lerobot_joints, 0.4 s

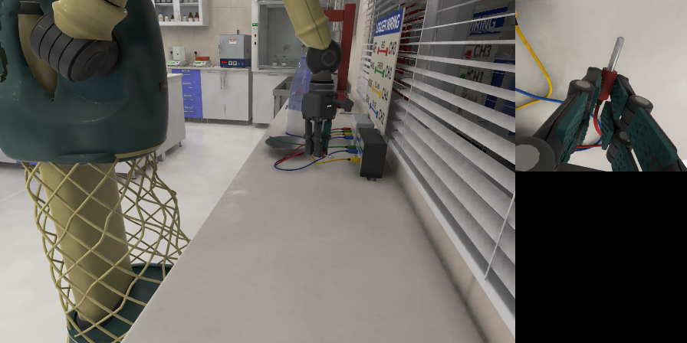R joints 142 -2 6 114 -6 -28 54, 672 -157 985, 0 -1 -100, -68 -74 1, 12. Torso joints 686. Base. Camera 591 -979 1243, -9 92 -38, 100 10 1
{"j1.pos": 142.3, "j2.pos": -2.2, "j3.pos": 6.3, "j4.pos": 114.2, "j5.pos": -5.8, "j6.pos": -28.3, "j7.pos": 54.1, "grip.pos": 11, "t1.pos": 685.7, "forward.pos": 0.0, "left.pos": 0.0, "turn_left.pos": 0.0}

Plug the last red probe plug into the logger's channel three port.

{"j1.pos": 137.8, "j2.pos": -1.9, "j3.pos": 14.6, "j4.pos": 105.5, "j5.pos": -15.7, "j6.pos": -33.8, "j7.pos": 37.2, "grip.pos": 0, "t1.pos": 685.7, "forward.pos": 0.2, "left.pos": 0.0, "turn_left.pos": 0.0}
